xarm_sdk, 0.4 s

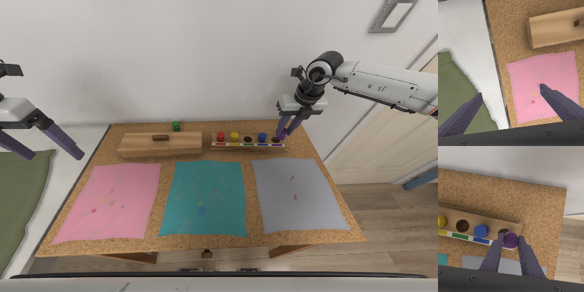R 569 -248 878, 17 1 -99, 5 -100 0, 31. L 404 459 954, 0 0 -100, 0 -100 0, 128. Base. Head 0 50. Camera 147 0 1297, 64 0 -77, 0 -100 0
right.set_servo_cartesian([569.2, -248.2, 877.9, -179.9, -9.9, 2.6])
right.set_gripper_position(206)
left.set_servo_cartesian([403.8, 458.6, 953.6, -180.0, 0.0, 0.1])
left.set_gripper_position(850)
base.move(0.0, 0.0, 0.0)
head.move(0.0, 50.1)

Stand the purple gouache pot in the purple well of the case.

right.set_servo_cartesian([570.1, -230.6, 875.1, -179.7, -10.0, 2.6])
right.set_gripper_position(187)
left.set_servo_cartesian([403.7, 458.5, 953.5, -180.0, 0.0, 0.1])
head.move(0.1, 50.0)
